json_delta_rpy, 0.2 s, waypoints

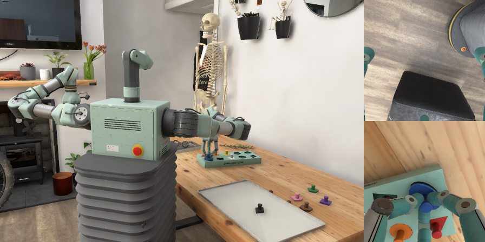R 560 -234 70, -1 0 -100, 28 96 0, 8, tips 0 -9 145, 11 7 145, -11 6 145. L 277 459 286, 0 0 -100, 0 -100 0, 142, tips 0 82 147, 71 -41 147, -71 -41 147. Base. Camera -1037 -480 609, 95 25 -21, 25 -97 2

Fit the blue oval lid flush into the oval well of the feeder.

{"right": {"position": {"x": 0.1, "y": 0.7, "z": -11.2}, "rotation": {"roll": 0.0, "pitch": -0.3, "yaw": -0.1}, "grip": 0.19, "thumb": {"thumb_x": 0.0, "thumb_y": 24.1, "thumb_z": -16.0}, "index": {"index_x": -32.2, "index_y": -18.8, "index_z": -29.0}, "middle": {"middle_x": 34.0, "middle_y": -17.0, "middle_z": -29.0}}, "left": {"position": {"x": 0.1, "y": 0.4, "z": -0.2}, "rotation": {"roll": 0.1, "pitch": -0.1, "yaw": 0.0}}, "base": {"forward": 0.4, "left": 0.3, "turn_left": 0.0}}
